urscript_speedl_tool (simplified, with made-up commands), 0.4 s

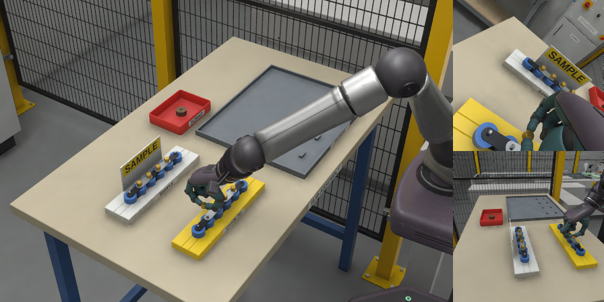R -53 1060 1095, 0 100 0, -83 0 55, 3, tips 18 34 106, 18 58 108, 7 44 65, -10 42 57, -22 41 52. Camera 1125, 0 63 78, 100 0 0

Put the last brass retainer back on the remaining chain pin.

speedl(in_tool([-0.002, -0.012, 0.002, 0.00, 0.00, 0.00]), a=5)
rq_move(255)
set_thumb([0.000, 0.000, 0.000])
set_index([0.000, 0.000, 0.000])
set_middle([0.000, 0.000, 0.000])
set_ring([0.000, 0.000, 0.000])
set_little([0.000, 0.000, 0.000])
